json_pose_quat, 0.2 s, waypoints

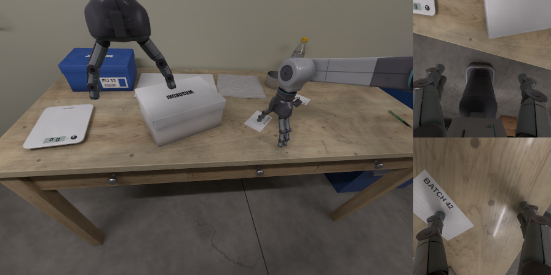R 600 -465 16, -4 0 -100, -100 -6 4, 126, tips 0 -77 145, 12 74 147, -12 74 147. L 565 -9 276, 0 0 -100, 0 -100 0, 126, tips 0 75 145, 12 -74 147, -12 -74 147. Camera 210 -31 468, 65 -27 -71, -32 -95 8
{"right": {"position": [0.600, -0.465, 0.016], "rotation": [0.013, 0.727, -0.686, -0.013], "gripper": 0.126, "thumb": [0.000, -0.077, 0.145], "index": [0.012, 0.074, 0.147], "middle": [-0.012, 0.074, 0.147]}, "left": {"position": [0.565, -0.009, 0.276], "rotation": [0.001, -1.000, 0.000, 0.001], "gripper": 0.126, "thumb": [0.000, 0.075, 0.145], "index": [0.012, -0.074, 0.147], "middle": [-0.012, -0.074, 0.147]}}

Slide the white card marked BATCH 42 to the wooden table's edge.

{"right": {"position": [0.580, -0.461, 0.015], "rotation": [0.015, 0.727, -0.686, -0.015], "thumb": [0.000, -0.075, 0.146]}}
